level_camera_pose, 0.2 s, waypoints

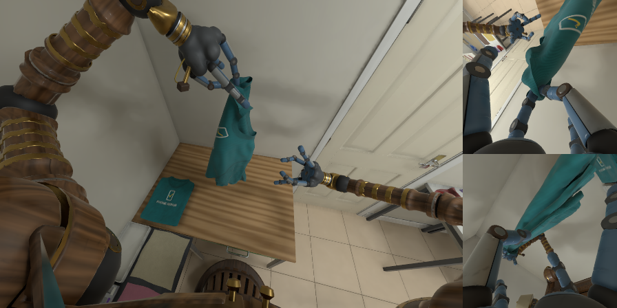R 249 596 433, -96 -15 24, -24 -2 -97, 56, tips 0 -38 179, 146 0 157, 0 38 179, -140 0 163. L 0 223 496, 61 73 29, -72 67 -18, 0, tips 0 10 178, 116 0 177, 7 -9 180, -116 0 177. Base. Head 11 49. Camera 1876, 0 76 65, 100 0 0
R562649358404485524476498403056t500500500i500500500m500500500r500500500 L500556374561573529428567482000t500500500i500500500m500500500r500500500 B500500500 E500500

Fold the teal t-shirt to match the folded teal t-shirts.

R561649359403480517483500402056i501500501r494500494 L500556373562574525427566486000t500483489i500500499m493530479
